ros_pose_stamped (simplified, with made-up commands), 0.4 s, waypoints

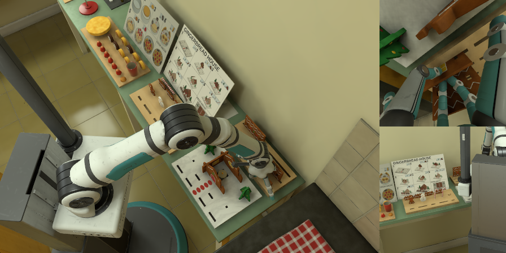R 640 247 68, 18 14 -97, 77 60 23, 16, tips 0 -16 147, 113 -37 129, 10 13 147, -9 13 146, -113 -37 129. Base. Camera 463 -302 1370, -9 50 -86, 99 9 -6
pose: {position: {x: 0.6396, y: 0.2473, z: 0.0684}, orientation: {x: 0.435, y: 0.893, z: 0.103, w: 0.049}}
gripper: {position: 0.0164}
thumb: {thumb_x: 0.0000, thumb_y: -0.0160, thumb_z: 0.1466}
index: {index_x: 0.1126, index_y: -0.0367, index_z: 0.1290}
middle: {middle_x: 0.0095, middle_y: 0.0130, middle_z: 0.1466}
ring: {ring_x: -0.0094, ring_y: 0.0135, ring_z: 0.1462}
little: {little_x: -0.1129, little_y: -0.0367, little_z: 0.1290}
base: {forward: 0.0000, left: 0.0000, turn_left: 0.000}

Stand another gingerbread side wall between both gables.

pose: {position: {x: 0.6400, y: 0.2479, z: 0.0583}, orientation: {x: 0.435, y: 0.893, z: 0.104, w: 0.050}}
gripper: {position: 0.0075}
thumb: {thumb_x: 0.0000, thumb_y: -0.0105, thumb_z: 0.1464}
index: {index_x: 0.1136, index_y: -0.0367, index_z: 0.1290}
middle: {middle_x: 0.0065, middle_y: 0.0087, middle_z: 0.1468}
ring: {ring_x: -0.0071, ring_y: 0.0093, ring_z: 0.1469}
little: {little_x: -0.1119, little_y: -0.0367, little_z: 0.1290}
base: {forward: -0.0001, left: 0.0002, turn_left: 0.000}
